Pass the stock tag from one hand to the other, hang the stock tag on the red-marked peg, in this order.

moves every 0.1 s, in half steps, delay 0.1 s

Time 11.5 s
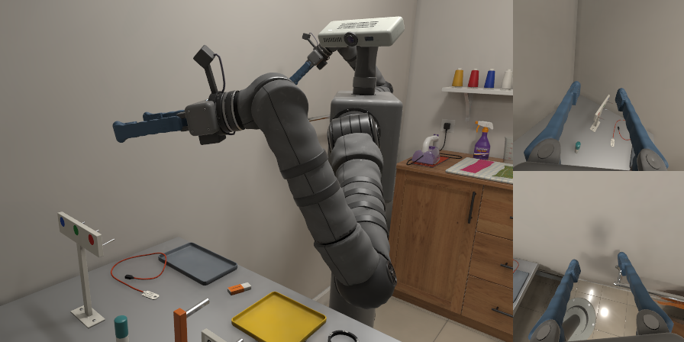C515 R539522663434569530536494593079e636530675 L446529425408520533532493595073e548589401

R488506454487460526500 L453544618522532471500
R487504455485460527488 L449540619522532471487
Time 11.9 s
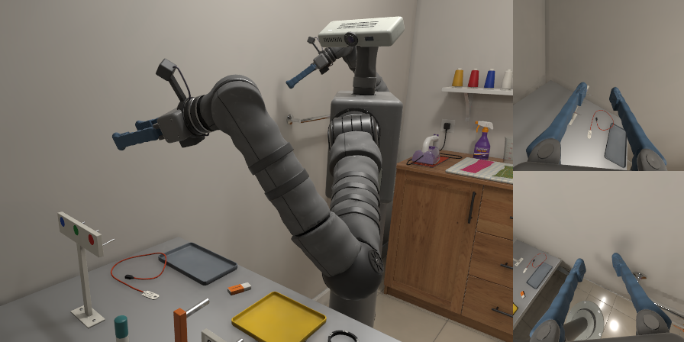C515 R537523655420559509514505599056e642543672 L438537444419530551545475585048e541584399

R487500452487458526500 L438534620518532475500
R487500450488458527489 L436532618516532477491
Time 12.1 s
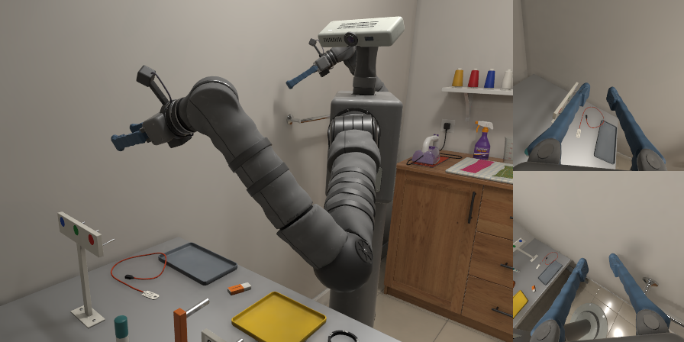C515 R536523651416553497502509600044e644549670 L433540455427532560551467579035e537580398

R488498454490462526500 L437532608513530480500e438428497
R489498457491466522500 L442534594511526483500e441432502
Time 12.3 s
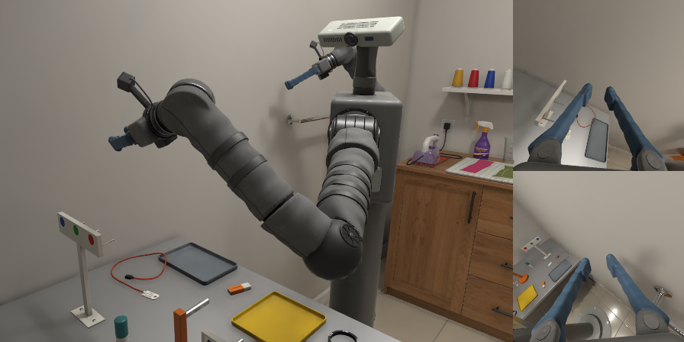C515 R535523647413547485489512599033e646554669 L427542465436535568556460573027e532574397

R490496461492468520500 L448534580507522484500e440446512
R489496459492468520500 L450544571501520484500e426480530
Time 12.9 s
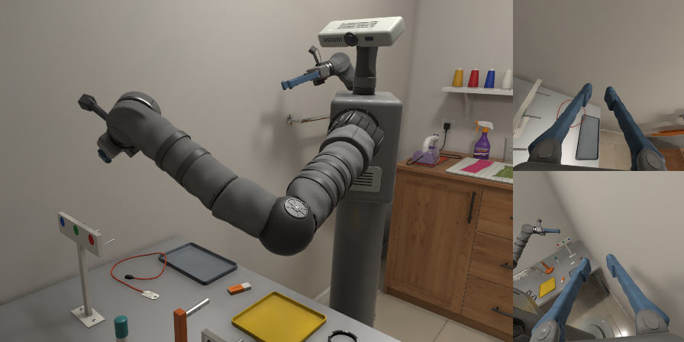C515 R532522636414529457460513590033e645564667 L415555484456543579562451561027e513566403

R479486434497458527500e461520521 L489624536460512482500
R476484429500458527500e453510530 L502630518457506482500
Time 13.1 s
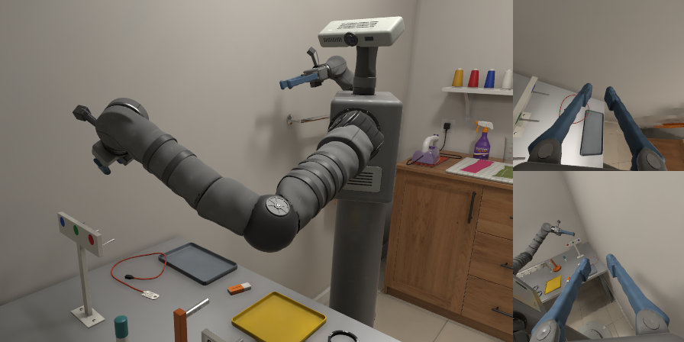C515 R530521631418522447448511585033e643566668 L412565489463553576562453563027e507567408

R472480425504458525500e445494539 L513630504456502483500
R467478415507458525500e438474546 L521630492454500485500
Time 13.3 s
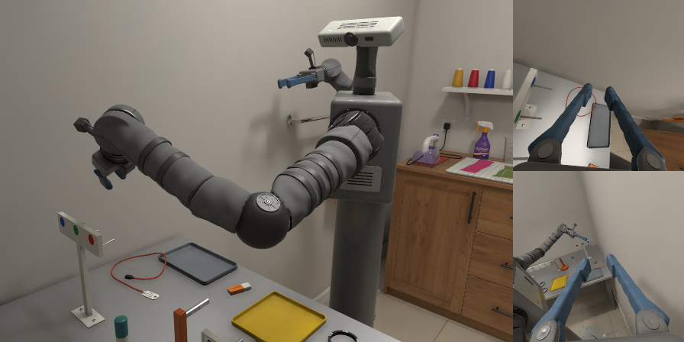C515 R528520625424516438438507578033e639568670 L413576491467564570561458567027e503567410

R458476404512460522500e424450555 L525628485454498485500
R451476394518462519500 L530628479454496485500
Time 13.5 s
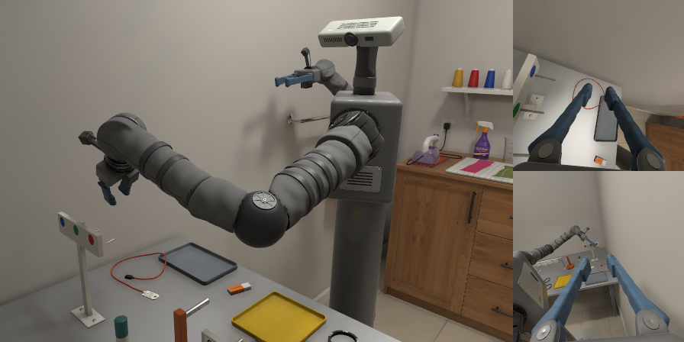C515 R526518618431513429429500570033e634566674 L414587490470573561559464572027e503566411

R442476386525468515500 L533626476454496485500
R435482382530476509500 L539626473454494485500
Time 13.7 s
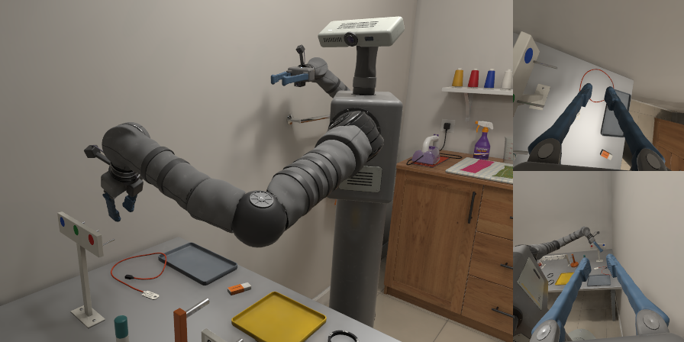C515 R521516609438513423422492562033e627560679 L417597488473582551557471577027e502566412

R429490379537486502500 L541626470454494485500
R426502379539496493500 L543624469454492485500
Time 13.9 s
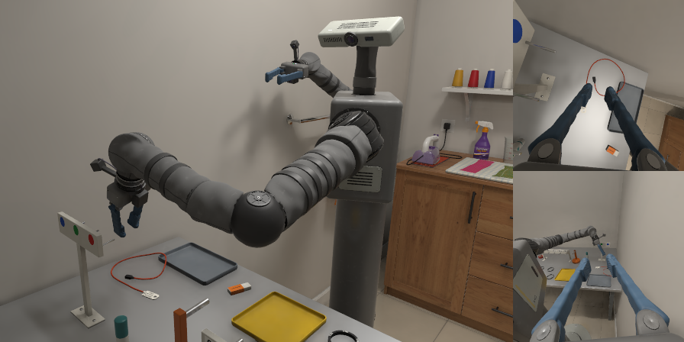C515 R516515599443519420418485555033e617550684 L420608486476589539555479581027e502567412

R426516382542504487500e353342505 L544620467457492485500
R427530388540510483500e357340484 L539606470461492486500
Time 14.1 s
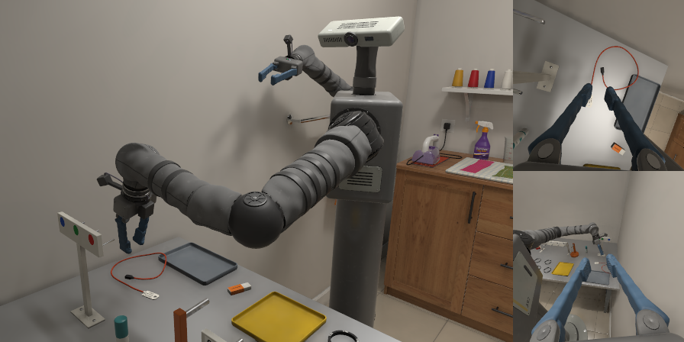C515 R510515589445530422416481552033e605538687 L424618484480594527552487584027e501568413

R428542395538514480500e366340462 L530582476469494490500
R437548409533516479500 L521556484479494494500
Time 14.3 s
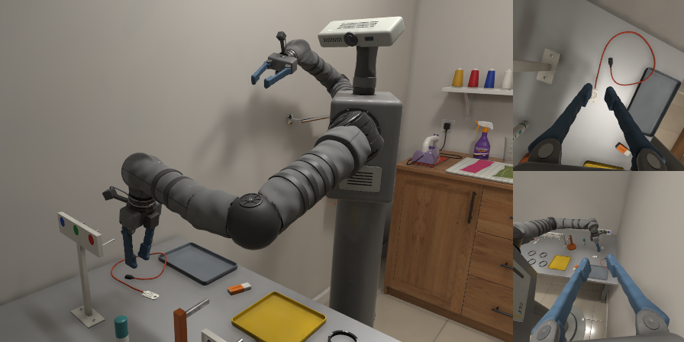C515 R504518579445542428417479551033e593524686 L427627481483597516550494586027e500569414

R451546430526516484500 L514532491487496496500
R467534453518512489500 L507516496
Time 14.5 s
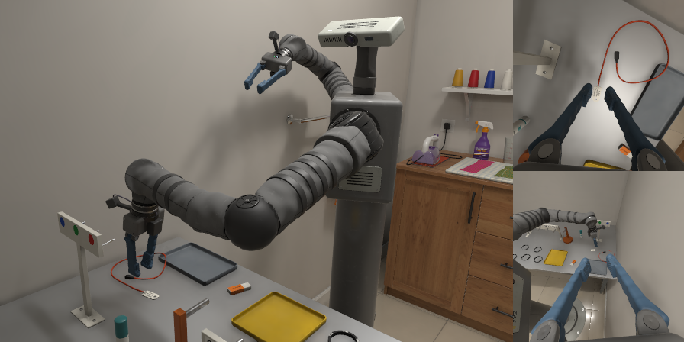C515 R499522572446552434417479552033e582512682 L429632480485598510549498587027e499570415

R481520477 L504506498
hold
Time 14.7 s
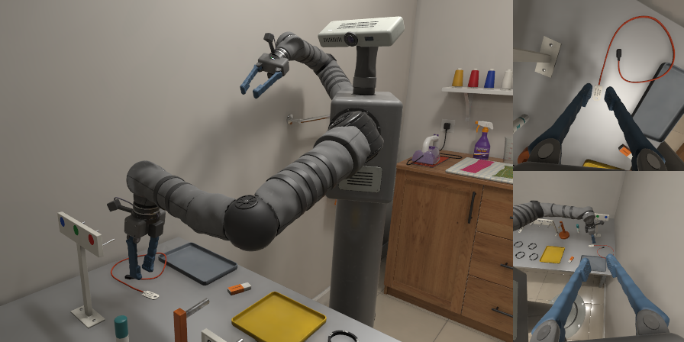C515 R496525568445557439418479554033e576504678 L429633480485599509548500588027e499570416

R497502497
R500500500500502500500
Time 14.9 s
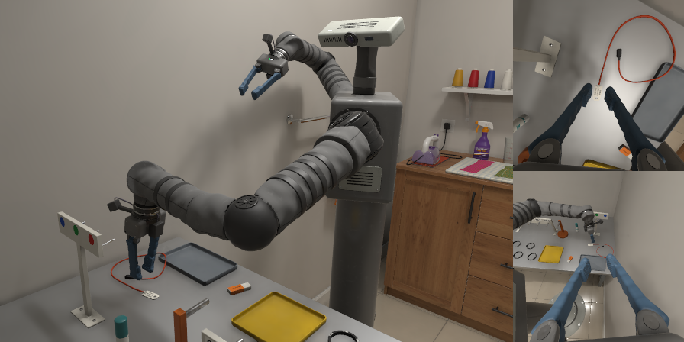C515 R496525567445558440419479554033e574502677 L429633480485599508548500588027e499570416

hold
hold
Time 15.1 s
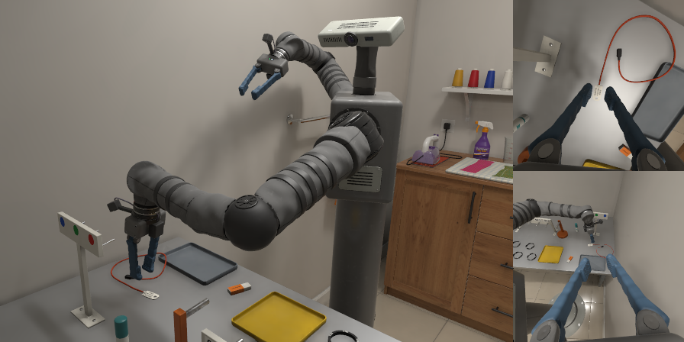C515 R496525567445558440419479554033e574502677 L429633479485599508548500588027e499570416

hold
L500510500
L500520503
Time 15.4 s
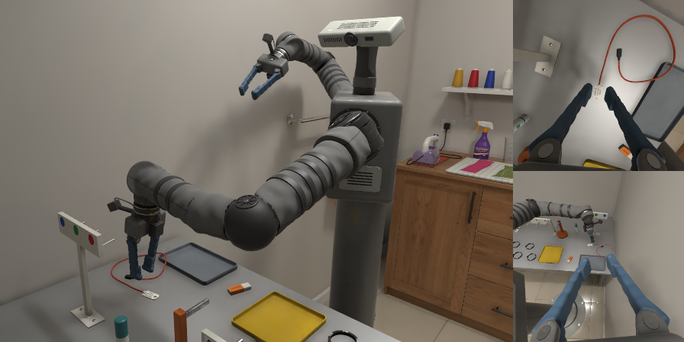C515 R496525567444558440419479555033e574502677 L429633479485599508548500588027e499570416

L499538504500502500500
L499550504
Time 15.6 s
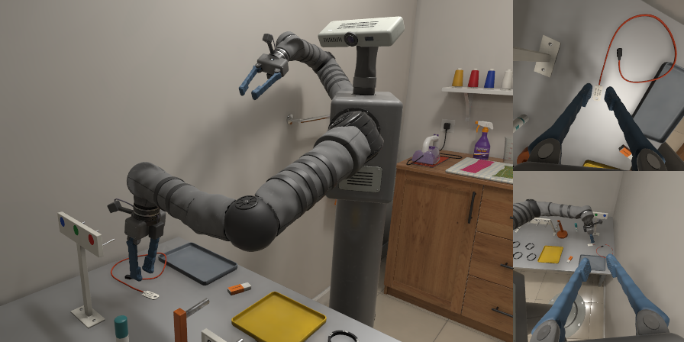C515 R496525567444558440419479555033e574502677 L429634480485599508548500588027e499571416

L499556504
L500554503
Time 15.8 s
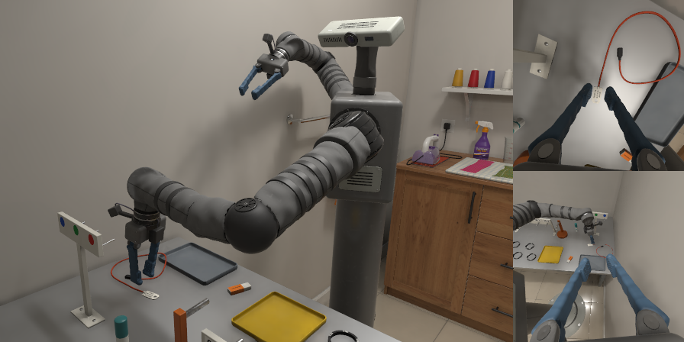C515 R496525567444558440419479555033e574502677 L429638480486599509549500587027e499572417

L500544503
L499536501
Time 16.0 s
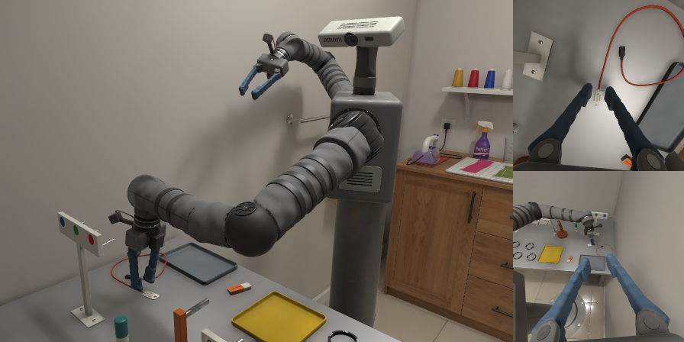C515 R496525567444558440419479555033e574502677 L429643480486599508549500587027e499574417

L500524500
L500518500
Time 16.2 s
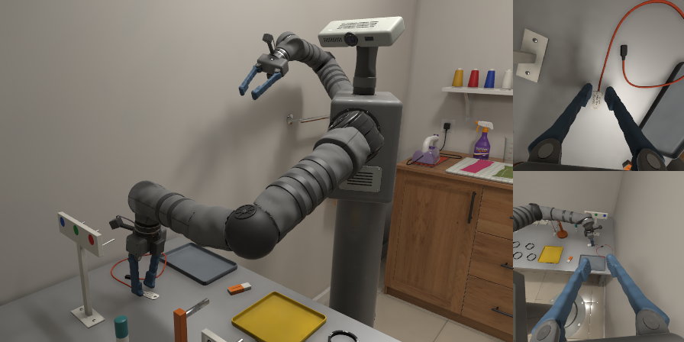C515 R496525567444558440419479555033e574502677 L429646480486599509549500587027e499576418

hold
L500508500500500500490
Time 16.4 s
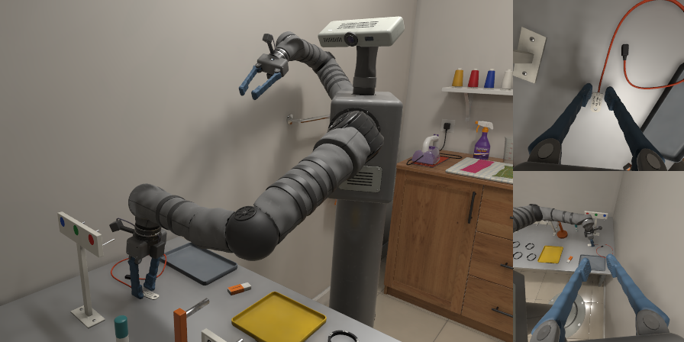C515 R496525567444558440419479555033e574502677 L429647480485599509549500587027e499576418

L500508500499500499490
L500508500499500499490
hold
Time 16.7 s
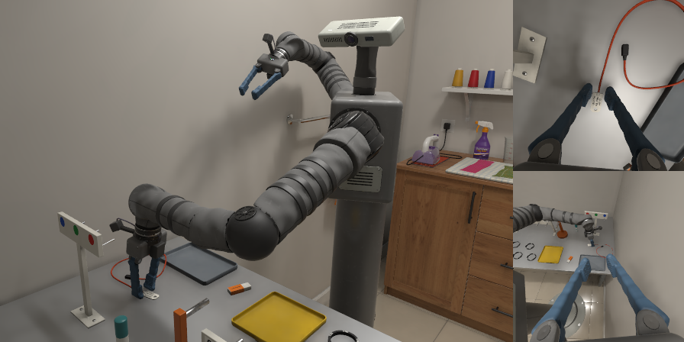C515 R496525567444558440419479555033e574502677 L429647481485599508549500587027e499576418

L500508500500500500481
hold
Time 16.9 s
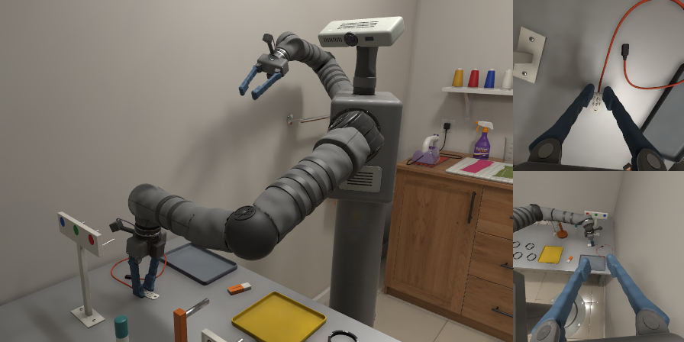C515 R496525567444558440419479555033e574502677 L429647481486599508549500587018e499576418

hold
hold
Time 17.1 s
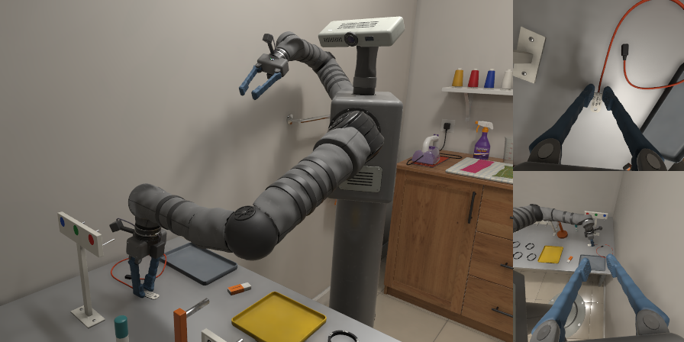C515 R496525567444558440419479555033e574502677 L429647481486599508549500587016e499576418

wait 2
L501500499
L501492499
L506480503500494503500
R499502499 L509466508500486503500
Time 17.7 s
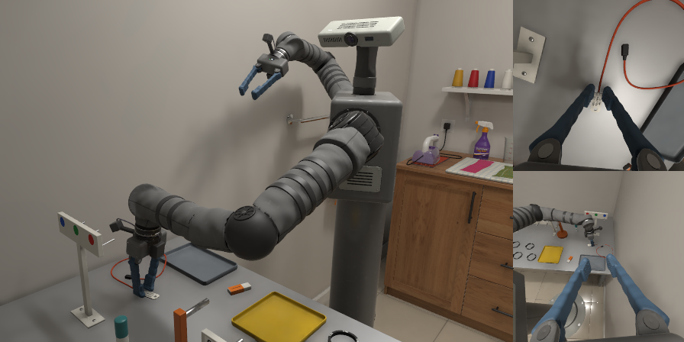C515 R496525567444558440419479555033e574502677 L429647481486599508549500587016e499576418

R497506494501500499500 L516460515500476506500
R492512488504502496500 L523460519499466507500
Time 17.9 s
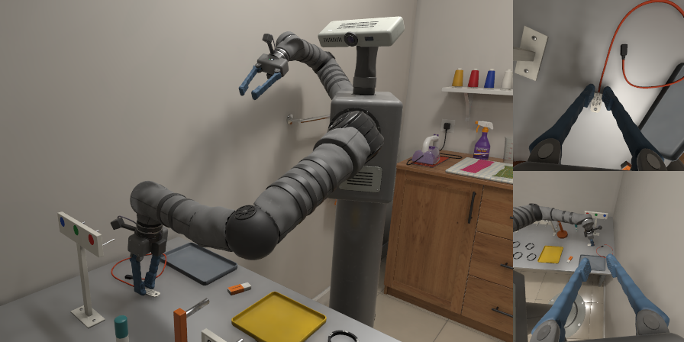C515 R496525567444558440419479555033e574502677 L430645481485599508546500589016e500576418

R487520479505504494500 L529466522499460507500
R481528471508506491500 L532474524499458507500
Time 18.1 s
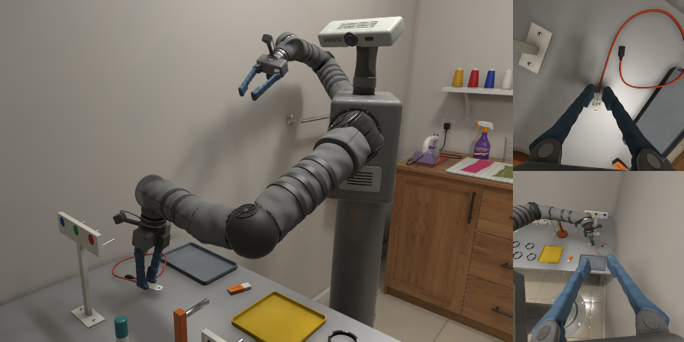C515 R495526567445559441419479555033e573501676 L431641482482598506538501592016e500575417

R478534465510508490500 L532484524499456507500
R475538463510510490500 L532492524500456508500
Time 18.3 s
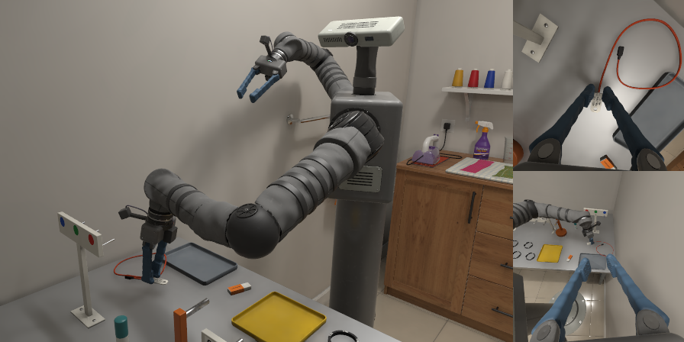C515 R494528564445561443419480555033e570498674 L434639484479598503527502596016e500575417

R476542461510510490500e454448449 L532496524499456510500e489504512
R476544464510508490500 L532498524499456510500e485496513
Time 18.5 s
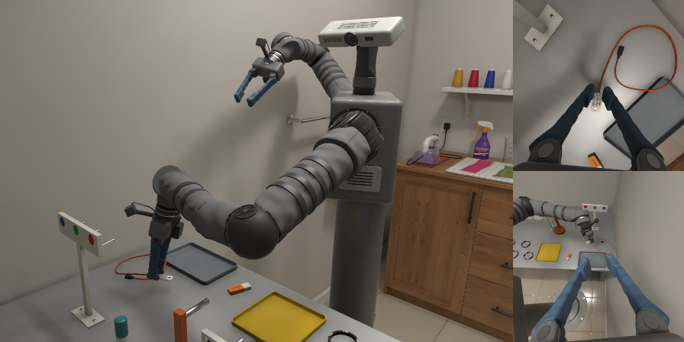C515 R492531561446565446420481557033e566494670 L437638486477597500514503599016e500576418

R478544465508508491500 L531498526497456509500e478490518
R478544465508508491500 L532500524499454507500e475490521
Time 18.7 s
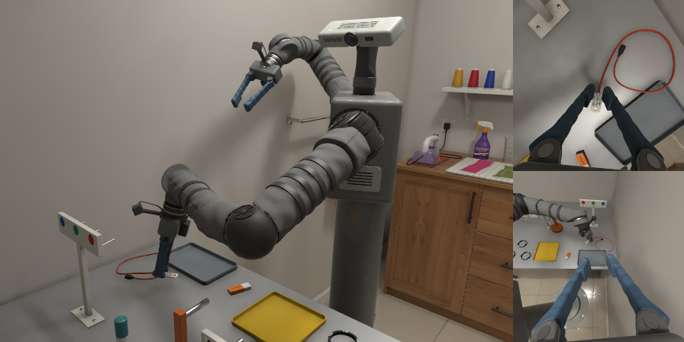C515 R490535558447568449421482558033e562490666 L439638488474596497501504600016e499576418

R478544465508508491500 L533500526499454507500e468478522
R479546464508508491500 L533500526499456507500e463464525
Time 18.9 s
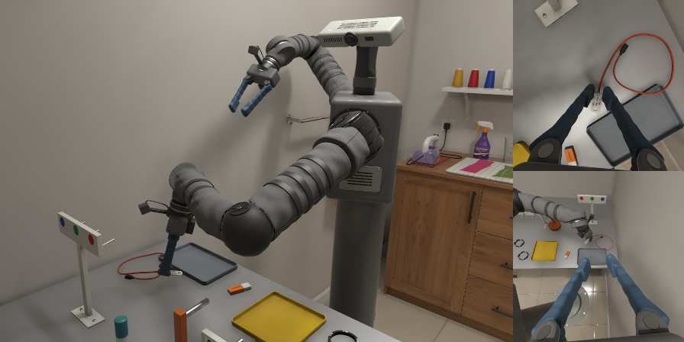C515 R488538555447570452422482560033e559487662 L442638491472596493488504599016e497575420

R480548465505508491500 L532500524499456507500e457454528
R482548467504508493500 L532500524499456507500e455452534
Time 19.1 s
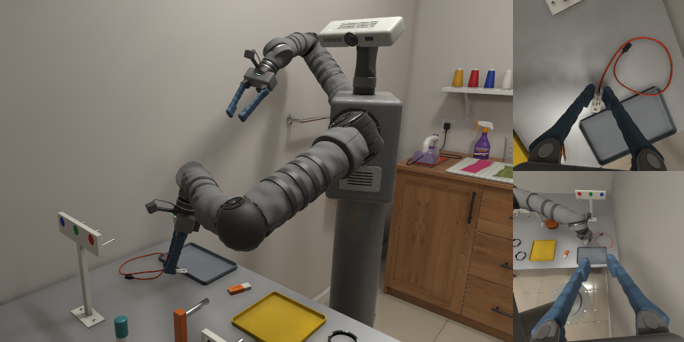C515 R486542552448573455423483561033e554484657 L445638493471595489475504597016e494572422

R480546468504508493500 L533500523500454508500e455456540
R482544470504506493500 L533502523500454508500e456460544
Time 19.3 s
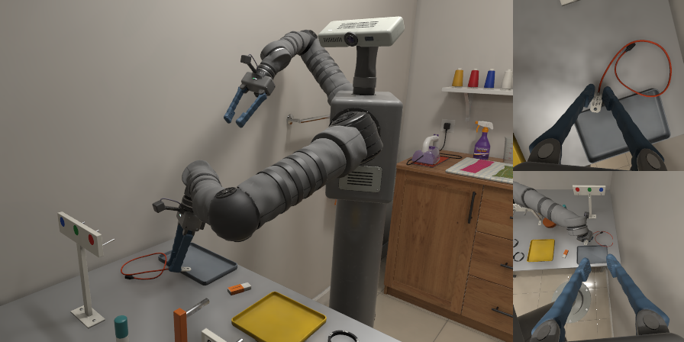C515 R485546549449575457424484563033e550482653 L447638495471594485463503593016e490569425

R485538475503506494500 L533508523499456507500e458468548
R489530482 L533514523499458507500e461476551
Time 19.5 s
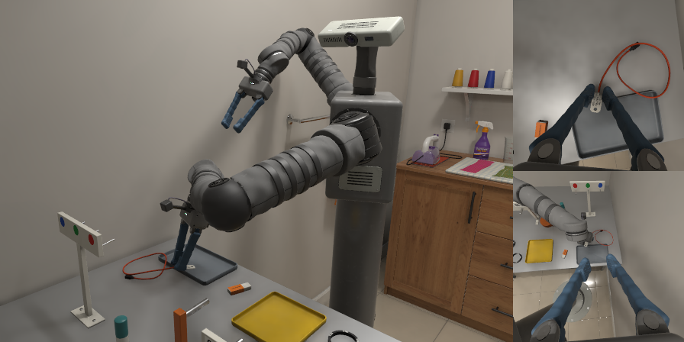C515 R483550547450576459425485564033e547481648 L450638497470594481451502587016e486565428

R494518489501502499500 L529522522499466507500e469488548
L523528516499474504500e476496540
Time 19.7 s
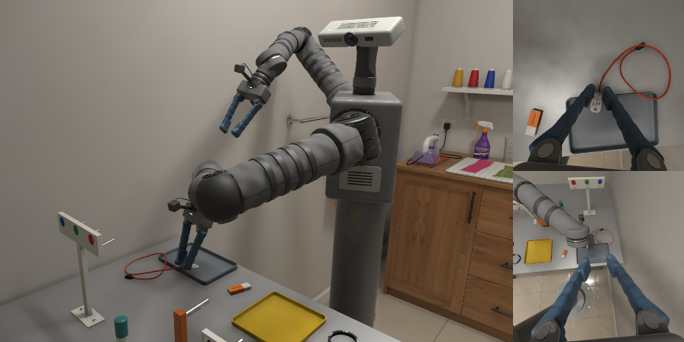C515 R482553545450577460425486565033e544481646 L453639499471593477441501581016e483563432

R499502499 L513526509500484503500e485498527
L506520505500490503515e491496516
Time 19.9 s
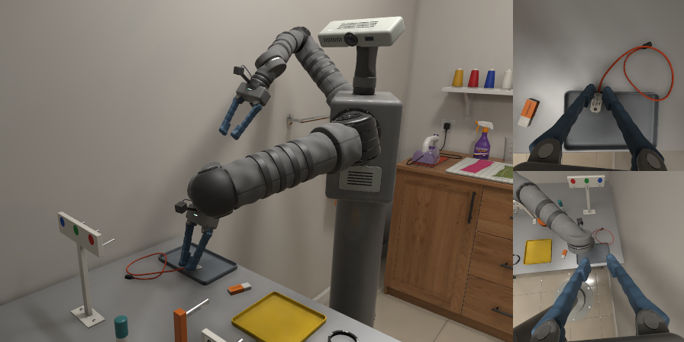C515 R482554544451578461426485565033e543481645 L455641500471592474434500575016e481562436

hold
hold
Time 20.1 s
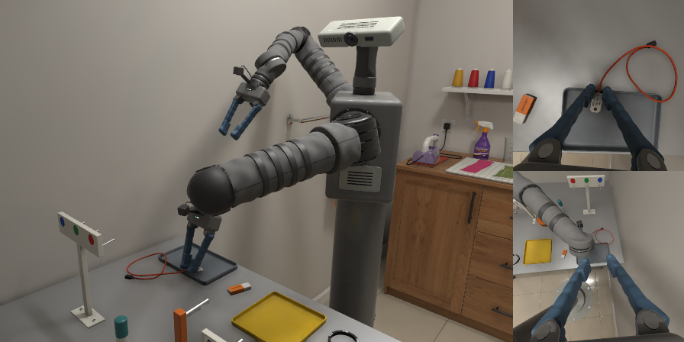C515 R481554544451578461426485565033e543481645 L456643501471592473431500573016e480562437

hold
hold
